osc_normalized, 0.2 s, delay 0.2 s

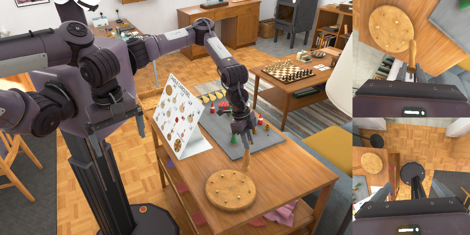R 293 -164 1242, 0 0 -100, -50 -87 0, 110. L 536 250 981, 30 -6 -95, 20 98 0, 22. Base. Camera 690 -515 1651, -43 70 -57, 88 47 -9

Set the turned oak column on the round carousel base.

[0.000, -0.004, 0.000, 0.000, 0.000, 0.000, -1.00, -0.025, -0.221, -0.004, 0.003, 0.001, -0.027, 1.00, 0.000, 0.000, 0.000]
